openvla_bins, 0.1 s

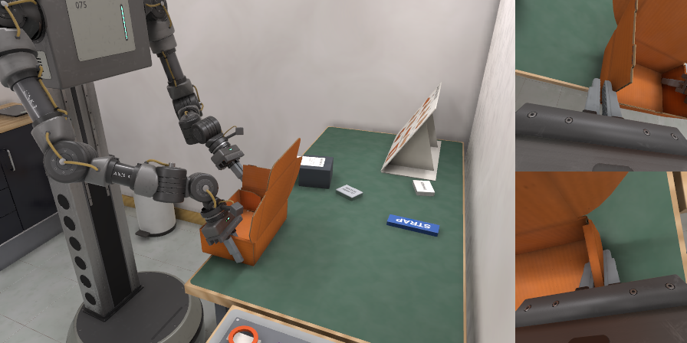R -46 219 1017, 45 87 21, -41 41 -81, 9. L -35 27 1233, 63 77 -11, -42 22 -88, 6. Base. Camera 1476, -3 -90 -43

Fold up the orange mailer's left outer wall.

128 128 128 128 128 128 0 130 121 126 118 125 138 35 128 128 128
